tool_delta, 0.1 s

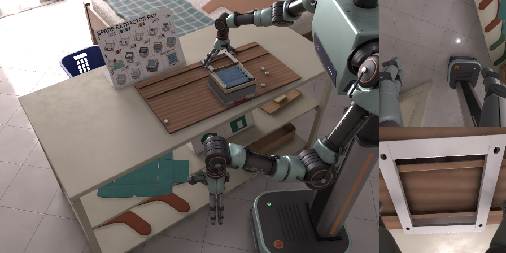R 145 1183 1639, 0 100 -1, -87 -1 -49, 126, tips 0 -100 127, 12 100 130, -12 99 131. L 59 1021 670, 0 100 0, -6 0 100, 126, tips 0 75 145, 12 -74 147, -12 -74 147. Base. Camera 1214, -1 71 70, 100 2 0

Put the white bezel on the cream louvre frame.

R500500509500500500500t500500500i500500500m500501499 L500500500500500500500 B500500500
